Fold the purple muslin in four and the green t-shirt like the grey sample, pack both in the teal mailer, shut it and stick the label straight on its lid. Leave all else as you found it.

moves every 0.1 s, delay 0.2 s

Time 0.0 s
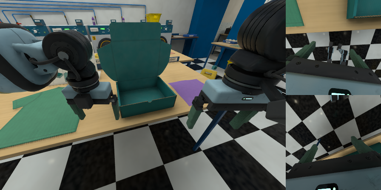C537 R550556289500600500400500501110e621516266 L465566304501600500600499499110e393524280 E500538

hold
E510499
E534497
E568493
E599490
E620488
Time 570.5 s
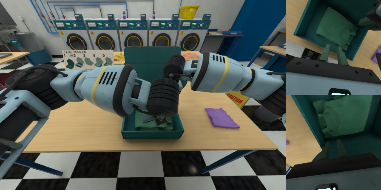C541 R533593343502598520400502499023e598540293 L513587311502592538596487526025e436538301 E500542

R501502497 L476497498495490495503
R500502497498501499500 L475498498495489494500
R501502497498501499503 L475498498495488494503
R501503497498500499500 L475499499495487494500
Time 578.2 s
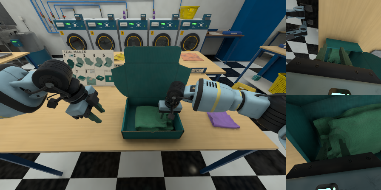C541 R537622333495600506400495499036e604554290 L457585311526596509500491600040e376549273 E500542

hold
R500500499500500500491
hold
R500500500
hold
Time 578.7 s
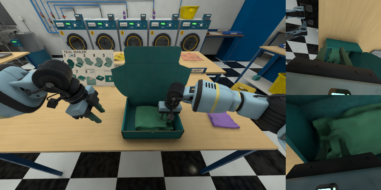C541 R537623333495600506400495499031e604555290 L457585311526596509500491600040e376549273 E500542

R500500500500500500492
hold
hold
hold
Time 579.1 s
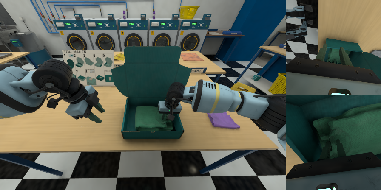C541 R537623333495600506400495499019e604555290 L457585311526596509500491600040e376549273 E500542

R500500500500500500490
hold
hold
hold
R500500500500500500495
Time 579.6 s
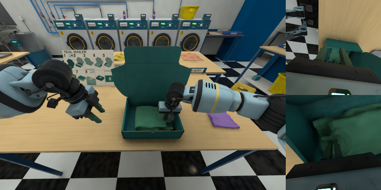C541 R537623333495600506400495499008e604555290 L457585311526596509500491600040e376549273 E500542

hold
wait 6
R500495500
R501490501500500498500
R502486501500500497500
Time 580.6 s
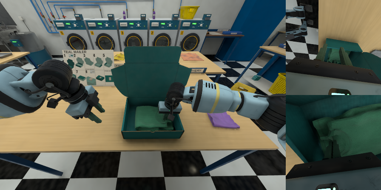C541 R537623333495600506400495499002e604555290 L457585311526596509500491600040e376549273 E500542

R502486501499500496500
R505489501500501495500
R507493501500501494500
R511497501500500493500
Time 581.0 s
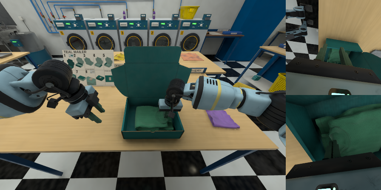C541 R538618334499600505400499499002e603552291 L457585311526596509500491600040e376549273 E500542

R514500501500500493500
R511503501500500494500
R506505500500500495500
R502507500500500497500
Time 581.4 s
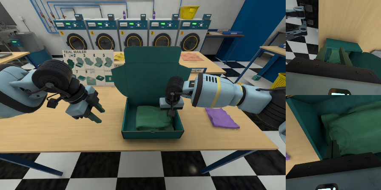C541 R542616334508600505400508500002e602550292 L457585311526596509500491600040e376549273 E500542

R501508500500501498500
R500506500
hold
R500500500
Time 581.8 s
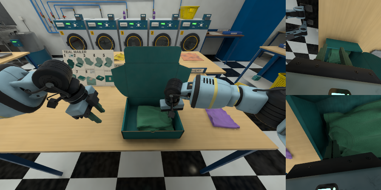C541 R544619334514599505401514501002e600551292 L457585311526596509500491600040e376549273 E500542

hold
R500500500500500500513
R498500500
R496499500
R497492500
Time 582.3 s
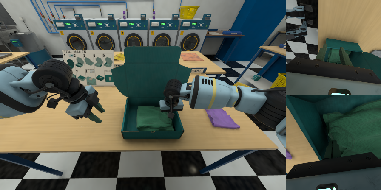C541 R544619334514599505401514501002e600551292 L457585311526596509500491600040e376549273 E500542

R499485500
R500478500
R500473500
R501469498
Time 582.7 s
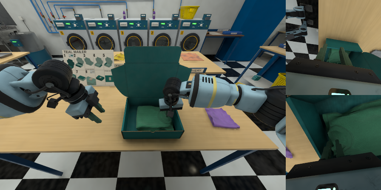C541 R543616334514599505401514501015e600549293 L457585311526596509500491600040e376549273 E500542

R501470497
R501481498
hold
R501500500
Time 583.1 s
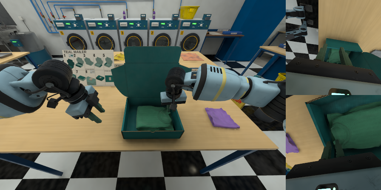C541 R543603333514599505401514501015e601543292 L457585311526596509500491600040e376549273 E500542

hold
hold
R500498499500501501500
R500496499500503501500
R501496499500505502500
